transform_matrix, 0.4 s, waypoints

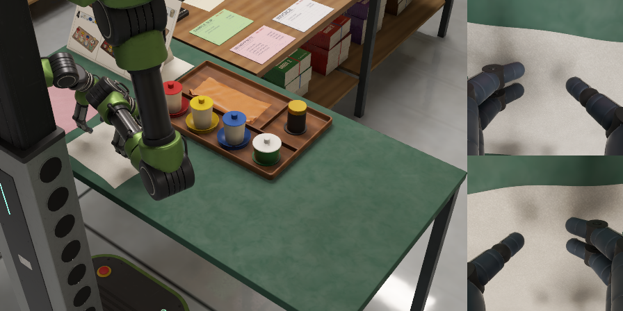R 235 -4 837, -1 0 -100, -100 6 1, 40, tips 0 -29 146, 12 28 147, -12 28 147. L 246 163 837, 0 0 -100, 100 -7 0, 40, tips 0 29 146, 12 -28 147, -12 -28 147. Base. Camera -773 -1144 2168, 58 45 -67, 61 -79 -1
right matrix: -0.065 -0.998 -0.006 0.235 -0.998 0.065 -0.003 -0.004 0.003 0.006 -1.000 0.837; gripper: 0.040; thumb: 0.000 -0.029 0.146; index: 0.012 0.028 0.147; middle: -0.012 0.028 0.147
left matrix: 0.066 0.998 -0.002 0.246 0.998 -0.066 0.000 0.163 0.000 -0.002 -1.000 0.837; gripper: 0.040; thumb: 0.000 0.029 0.146; index: 0.012 -0.028 0.147; middle: -0.012 -0.028 0.147
base: 0.000 0.000 0.000

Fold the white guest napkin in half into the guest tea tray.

right matrix: -0.065 -0.998 -0.007 0.236 -0.998 0.065 -0.003 -0.006 0.003 0.007 -1.000 0.795
left matrix: 0.066 0.998 -0.014 0.251 0.998 -0.066 0.001 0.163 0.000 -0.014 -1.000 0.796; index: 0.012 -0.027 0.147
